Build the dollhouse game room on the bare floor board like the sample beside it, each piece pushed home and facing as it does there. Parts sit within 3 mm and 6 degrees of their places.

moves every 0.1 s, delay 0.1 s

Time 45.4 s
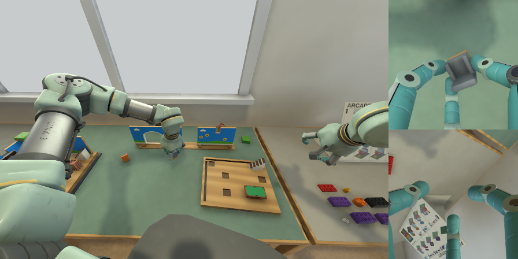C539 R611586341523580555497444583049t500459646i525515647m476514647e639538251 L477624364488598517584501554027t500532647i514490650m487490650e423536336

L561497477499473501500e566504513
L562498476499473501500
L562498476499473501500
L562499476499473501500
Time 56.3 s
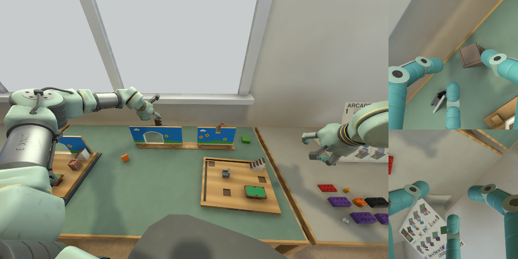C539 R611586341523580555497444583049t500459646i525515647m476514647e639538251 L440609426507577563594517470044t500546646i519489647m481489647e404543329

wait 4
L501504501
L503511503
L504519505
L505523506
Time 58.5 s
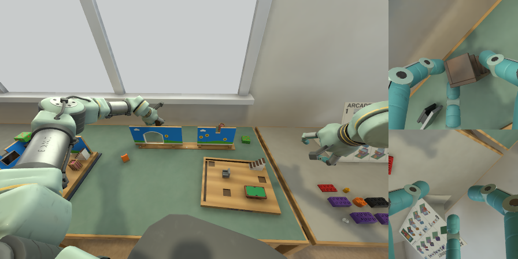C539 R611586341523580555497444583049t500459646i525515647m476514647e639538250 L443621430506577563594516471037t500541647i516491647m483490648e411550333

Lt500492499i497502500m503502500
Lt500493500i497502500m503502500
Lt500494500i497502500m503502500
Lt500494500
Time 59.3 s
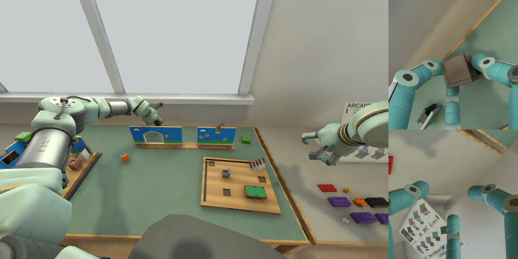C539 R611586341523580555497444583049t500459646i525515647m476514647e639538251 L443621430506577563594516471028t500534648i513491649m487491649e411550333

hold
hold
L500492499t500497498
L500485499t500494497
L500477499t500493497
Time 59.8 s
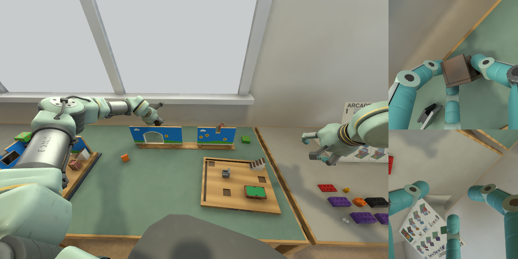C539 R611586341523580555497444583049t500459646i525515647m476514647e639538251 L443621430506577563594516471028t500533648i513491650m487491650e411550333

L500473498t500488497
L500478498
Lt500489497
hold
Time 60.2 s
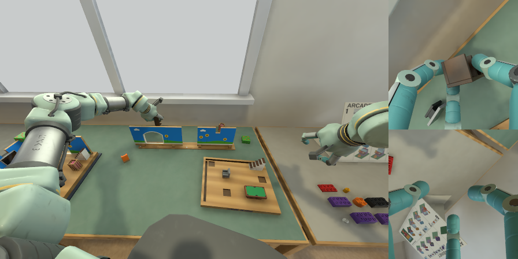C539 R611586341523580555497444583049t500459646i525515647m476514647e639538251 L443614430506577563594516471027t500534647i513492650m487492650e410546332

hold
hold
L500485498
L500471498
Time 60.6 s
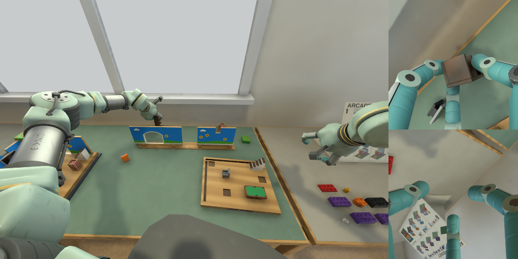C539 R611586341523580555497444583049t500459646i525515647m476514647e639538250 L443613430506577563594516471027t500534647i513492650m487492650e410546332

L501453498
L502441496500501500500
L509433491500505500500
L517432484500509500500
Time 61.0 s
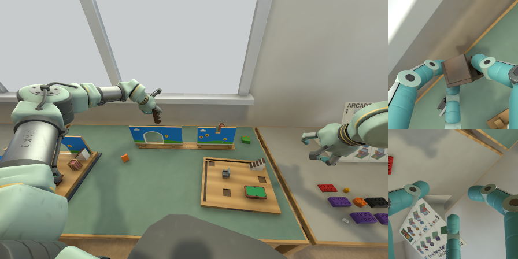C539 R611586341523580555497444583049t500459646i525515647m476514647e639538250 L443600430507577563594516470027t500534647i513492650m487492650e408541331

L529441473500515500500e492470489
L540454464500520500500e490476488
L549470456500523500500e490482489
L555481452500524500500
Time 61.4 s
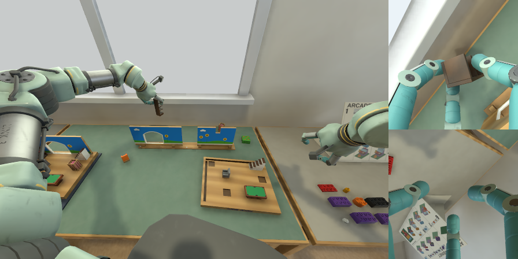C539 R611586341523580555497444583049t500459646i525515647m476514647e639538251 L452583423516577562588517456027t500534647i513492650m487492650e405531327

L557490451500525500500
L558495450500525500500
L558500450500525500500
L559502450500525500500
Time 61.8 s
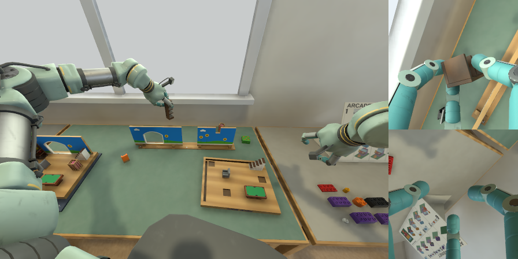C539 R611586341523580555497444583049t500459646i525515647m476514647e639538251 L470580408531577556574517435027t500534647i513492650m487492650e402528324

L559505450500525500500
L558506450500525499500e513500508
L557508450500525499500
L557510450500525499500
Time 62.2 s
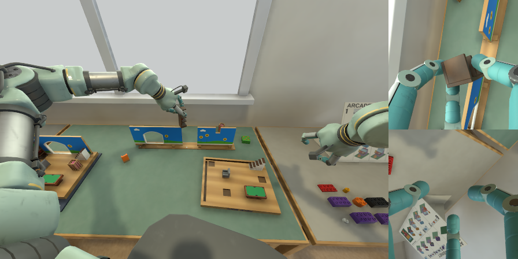C539 R611586341523580555497444583049t500459646i525515647m476514647e639538251 L488582393545577546554517418027t500534647i513492650m487492650e403528325

L558512451500525500500
L557515451500525500500
L556520453500525500500
L553526454500524500500
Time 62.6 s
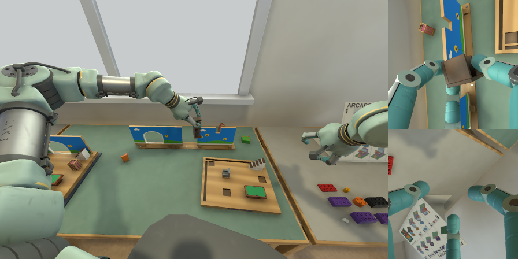C539 R611586341523580555497444583049t500459646i525515647m476514647e639538251 L506586378555577533531517407027t500534647i513492650m487492650e409528329

L546536460500523500500
L537545468500520500500e527524517
L524551478500514499500e521528514
L513551488500508499500
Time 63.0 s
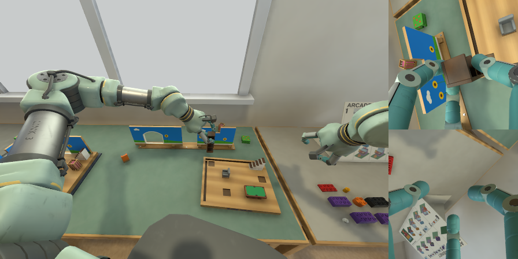C539 R611586341523580555497444583049t500459646i525515647m476514647e638538251 L520597366561577519508517402027t500534647i513492650m487492650e418533334

L505545494
L501537497
L500524498
hold
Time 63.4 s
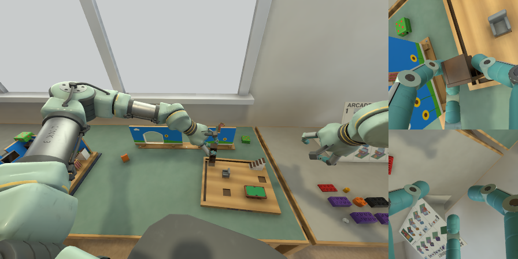C539 R611586341523580555497444583049t500459646i525515647m476514647e638537251 L523611363562577516503517402027t500534647i513492650m487492650e421541337

hold
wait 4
L499499499
L498499499
hold
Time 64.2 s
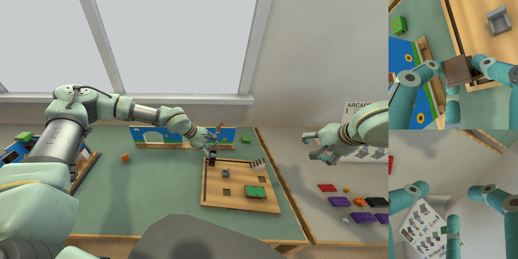C539 R611586341523580555497444583049t500459646i525515647m476514647e638538251 L523613364562577516504517402027t500534647i513492650m487492650e422543337

hold
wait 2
L500501499
L501504499
L501506499
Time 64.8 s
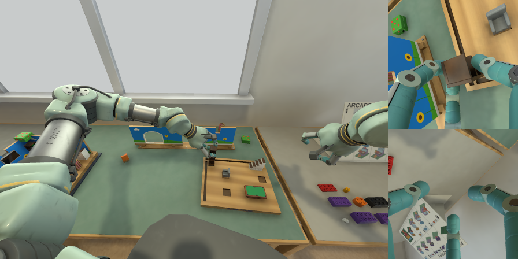C539 R611586341523580555497444583049t500459646i525515647m476514647e638538251 L522613364562577516504517402027t500534647i513492650m487492650e421543337

L500507499
L499506499
L499505499
L499506499
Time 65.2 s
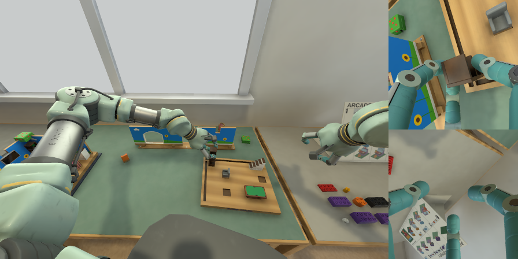C539 R611586341523580555497444583049t500459646i525515647m476514647e638538251 L523616364562577516503517402027t500534647i513492650m487492650e422545337

L500506499
L500505498
hold
hold
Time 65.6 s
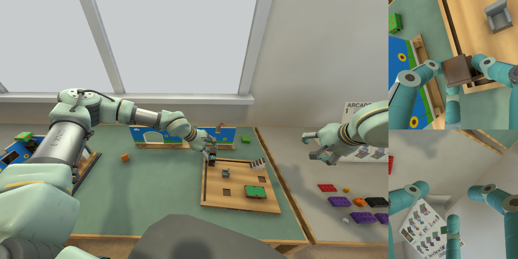C539 R611586341523580555497444583049t500459646i525515647m476514647e638538251 L523618364562577516504517402027t500534647i513492650m487492650e422546338

L499501499
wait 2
Lt500508500i503498500m497498500
hold
Lt500508500i503498500
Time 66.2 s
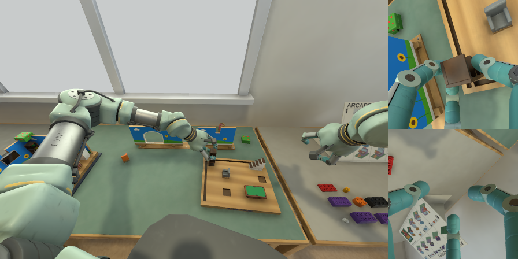C539 R611586341523580555497444583049t500459646i525515647m476514647e638538251 L523618364562577516504517402028t500534647i514491650m487491650e422547338

Lt500508500i503498500m497499500
Lt500504500i503499500m496499500
Lt500501500i503499500
Li503499500m497499500
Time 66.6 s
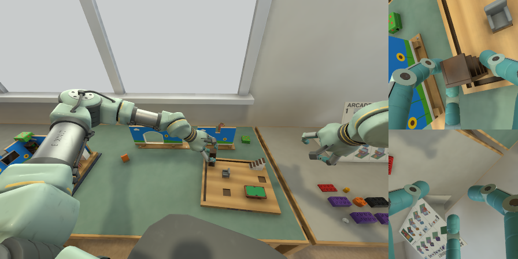C539 R611586341523580555497444583049t500459646i525515647m476514647e638538251 L522619364562577516504517402040t500545647i517489650m483489650e422547338

Li503498500m497499500
Lt500499500i503498500m497498500
Li503498500m497498500
Li503498499m497498499
Li503498499m497498499
Li503499499m497499499
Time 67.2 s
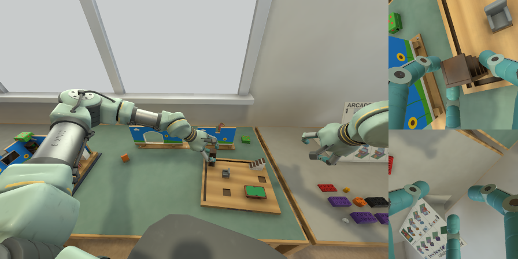C539 R611586341523580555497444583049t500459646i525515647m476514647e638538251 L523618364562577516504517402047t500543647i522487650m478487649e422547338

Li502499499m498499499
Li499501498m501501498
Lm501501498
L499497500
L496490500
L492480501
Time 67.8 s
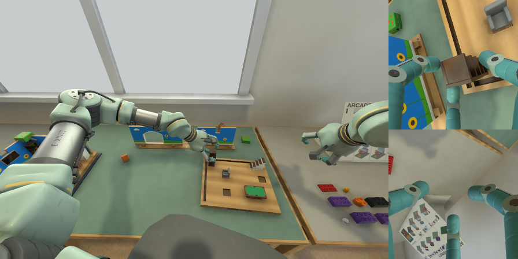C539 R611586341523580555497444583049t500459646i525515647m476514647e638538251 L523618364562577516504517402048t500543647i523487647m477487646e422547338

L485467500500498500500
L478458500499494501500
L463463499497483501500
L448474499495472502500
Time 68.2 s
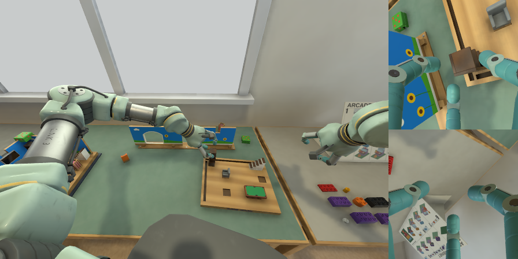C539 R611586341523580555497444583049t500459646i525515647m476514647e638537251 L519611364562577517505517402048t500543647i523487647m477487646e418542336

L436490498493463502500
L429499499492459501500
L427505499491457499500e455508473
L426507499490457497500e457510471
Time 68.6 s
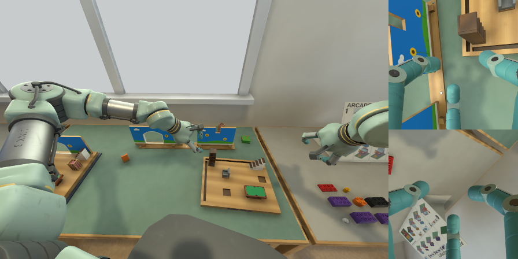C539 R611586341523580555497444583049t500459646i525515647m476514647e639538251 L502605365552579530536512407048t500543647i523487647m477487646e405539329

L427509499489457497500e458510470
L427509499489457496500e461512469
L427509500488458496500e465511469
L428509500487458496500e469510470
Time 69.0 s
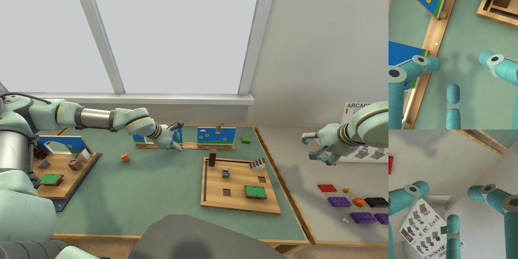C539 R611586341523580555497444583049t500459646i525515647m476514647e639538251 L479608365538582542574501432048t500543647i523487647m477487646e392542320

L429509500486458496500e472508471
L430510500486458497500e477507474
L431510500486458497500
L431510501485458498500
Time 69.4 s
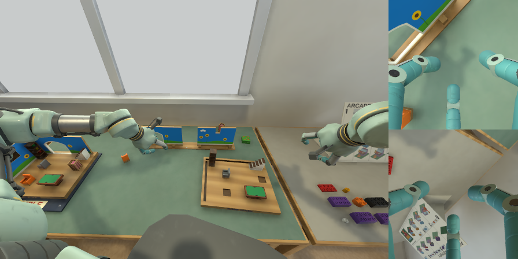C539 R611586341523580555497444583049t500459646i525515647m476514647e639538251 L457612366522587544595490472048t500543647i523487647m477487646e382545310

L432510500485458499500
L434509501485459501500
L437509501485460503500
L441510501485462504500
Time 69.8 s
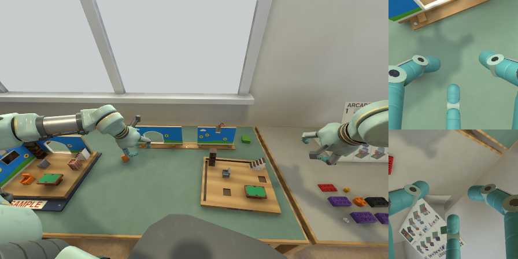C539 R611586341523580555497444583049t500459646i525515647m476514647e639537251 L435615366506593536598487517048t500543647i523487647m477487646e376547303

L447510501487466505500
L454511501489471505500
L464514501493481504500
L474516501496489503500
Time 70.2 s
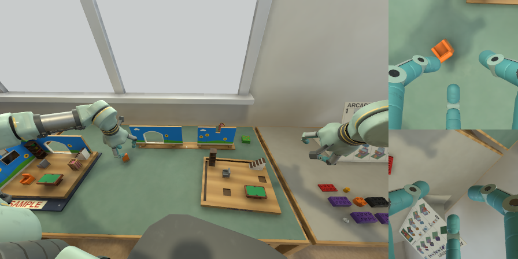C539 R611586341523580555497444583049t500459646i525515647m476514647e639537251 L417619367491597521584496554048t500543647i523487647m477487646e376547303

L484513500
hold
L497502499500500500500
L500499499
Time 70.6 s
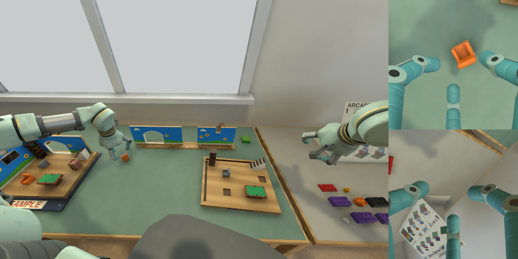C539 R611586341523580555497444583049t500459646i525515647m476514647e639537251 L410623367487598516579500562048t500543647i523487647m477487646e376548303

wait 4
L501498499
L502498499
hold
hold
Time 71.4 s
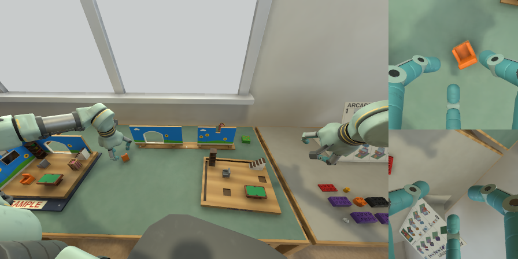C539 R611586341523580555497444583049t500459646i525515647m476514647e639537251 L410623367487598516579500561048t500543647i523487647m477487646e376548303

hold
hold
L500498499t500504500i495503500m505503501
hold
Lm504502500
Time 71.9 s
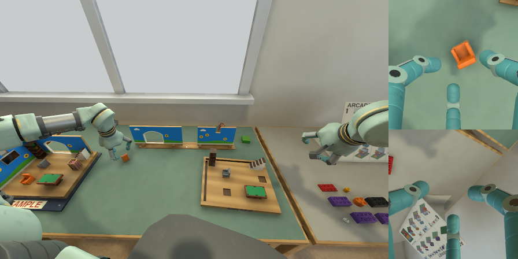C539 R611586341523580555497444583049t500459646i525515647m476514647e639537251 L411623367487598516579500561046t500545647i521488647m479488647e376548303

hold
hold
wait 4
L500505499e504497505
L500512500
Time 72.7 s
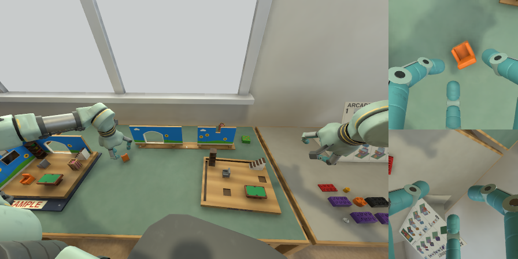C539 R611586341523580555497444583049t500459646i525515647m476514647e639537251 L411623367487598516579500561043t500547647i518490647m482490647e376548303

L499519501
L499523501
L499523501
L499521500
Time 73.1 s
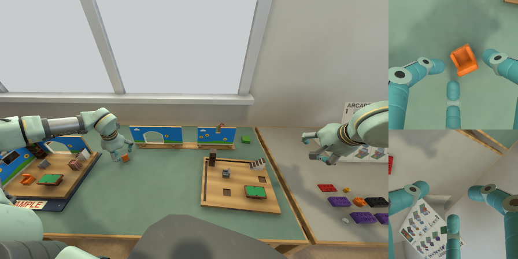C539 R611586341523580555497444583049t500459646i525515647m476514647e639538251 L410630368487598516579500562043t500547647i518490647m482489647e377549304

L499517500
L499513500
L500507500
hold
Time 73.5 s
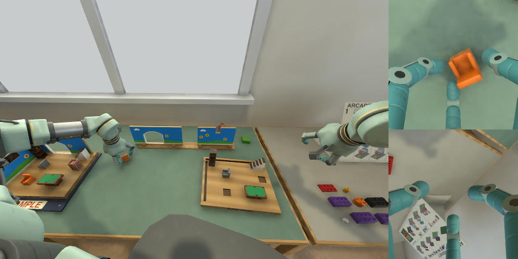C539 R611586341523580555497444583049t500459646i525515647m476514647e639538251 L410635368487598516579500561043t500547647i518490647m482489647e378550306

hold
hold
Lt500491500i497502501m503502501
hold
Lt500492500
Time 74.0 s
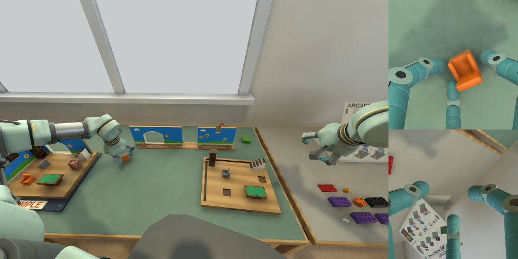C539 R611586341523580555497444583049t500459646i525515647m476514647e639538251 L410636368487598516579500561039t500543647i517490648m483490647e378551306

Lt500492499i497502500m503502500
Lt500492499i497502500m503502500
Lt500493500i497502500m503502500
Lt500494500i497502500m503502500
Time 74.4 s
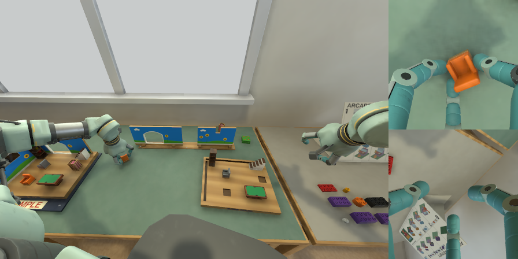C539 R611586341523580555497444583049t500459646i525515647m476514647e639538251 L410636368487598516579500561029t500535647i514492648m485491648e378551306

Lt500493500m503502500
Lt500492499i497503500m502503500
Lt500490498i497504500m502504500
Lt500489497i497505499m502506499
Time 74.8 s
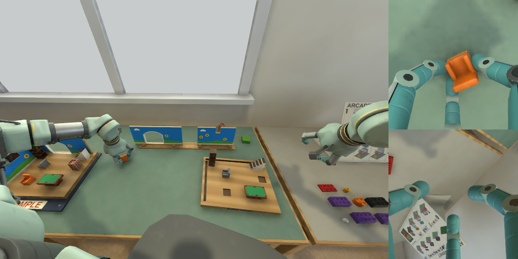C539 R611586341523580555497444583049t500459646i525515647m476514647e639538251 L410636368487598516579500561027t500533648i513491649m487491649e378551306

hold
hold
L500493499
L500485499
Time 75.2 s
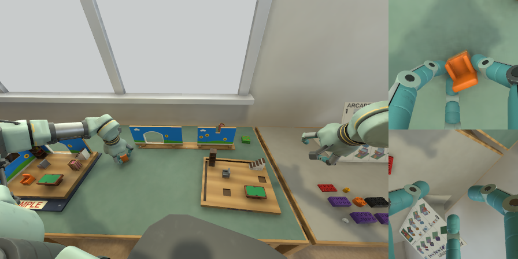C539 R611586341523580555497444583049t500459646i525515647m476514647e639538251 L410636368487598516579500561027t500532648i513491650m487491650e378551306

L500477499
L500473499
L501479499
hold
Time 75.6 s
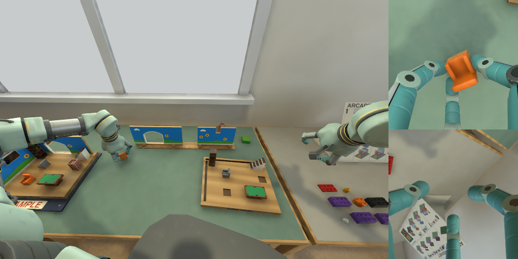C539 R611586341523580555497444583049t500459646i525515647m476514647e639538251 L410630368487598516579500561027t500532648i513491650m486491650e378550305

hold
L500497499
hold
hold
hold
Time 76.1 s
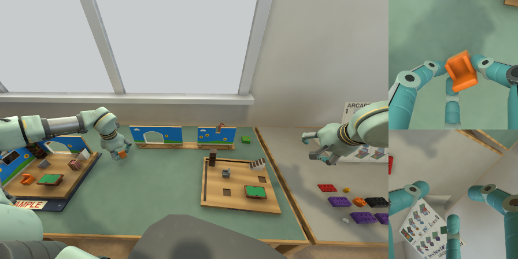C539 R611586341523580555497444583049t500459646i525515647m476514647e639538251 L410628368487598516579500561027t500532648i513491650m486491650e377549304

L509491496500493500500
L520486493500486500500
L538484488500476500500
L553487482500470501500
L566491478499464501500
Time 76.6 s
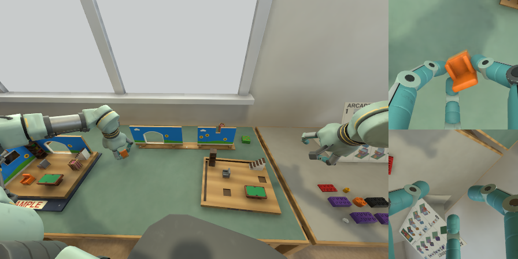C539 R611586341523580555497444583049t500459646i525515647m476514647e639538251 L414625367486598515572500570027t500532648i513491650m486491650e379548306

L572494476499461501500e542493544
L575496475499460500500e549495546
L576497475500459500500
L575498474500459500500
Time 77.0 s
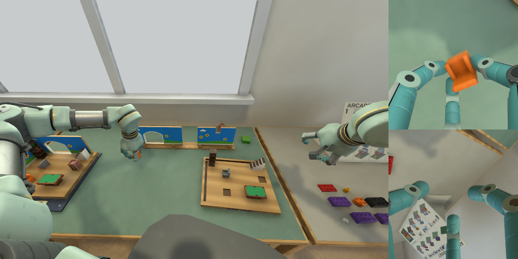C539 R611586341523580555497444583049t500459646i525515647m476514647e639538251 L435623360481598507540501592027t500532648i513491650m486491650e389546318

L575498474499459500500
L575498474499459499500
L575498474499459499500
L575499474500458499500
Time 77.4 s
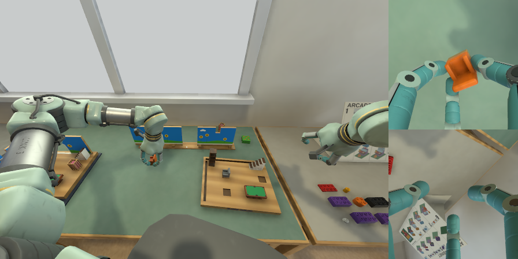C539 R611586341523580555497444583049t500459646i525515647m476514647e639537251 L458623352479598498498502600027t500532648i513491650m486491650e406547330

L575499474500458499500
L575499474500458499500
L574499474499459499500
L574499474499459499500
